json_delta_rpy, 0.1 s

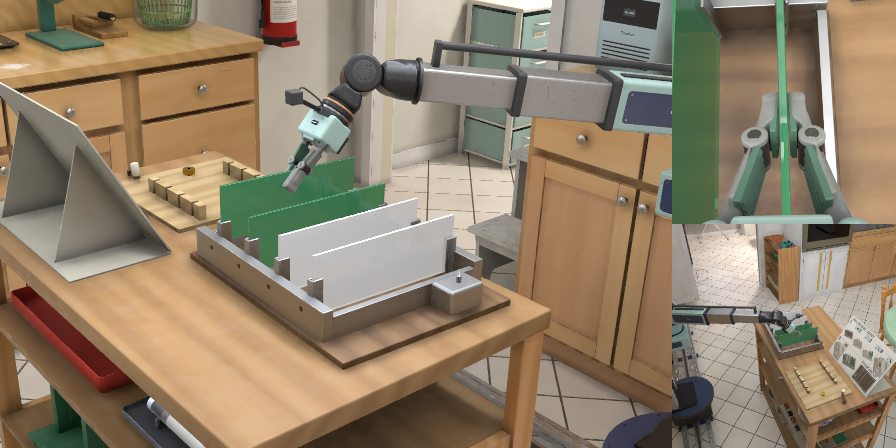R 839 -428 130, 67 -3 -74, -4 -100 0, 5. Base. Camera 1719 788 688, -58 -71 -39, -78 63 1

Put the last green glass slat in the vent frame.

{"arm": {"position": {"x": -0.1, "y": 0.0, "z": -3.9}, "grip": 0.00}}
